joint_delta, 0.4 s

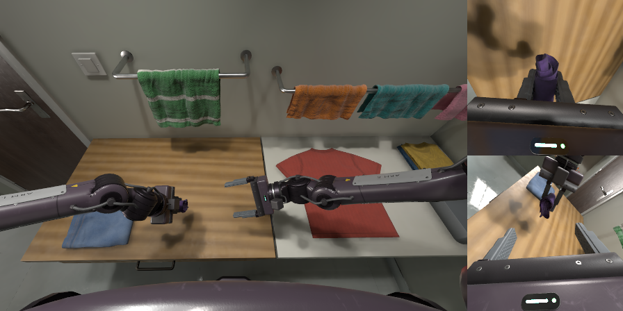R joints 80 47 -131 105 13 26 -173, 393 3 983, 0 94 -34, 65 26 72, 96. L joints 66 68 -104 122 -35 -33 33, 405 199 913, 37 -17 -91, 93 1 38, 28. Torso joints 849. Base. Head 0 52. Camera 131 1 1553, 61 0 -79, 0 -100 0

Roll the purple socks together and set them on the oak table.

R501500500501499500501500 L452543415495780435296499 T499 B500500500 E500500
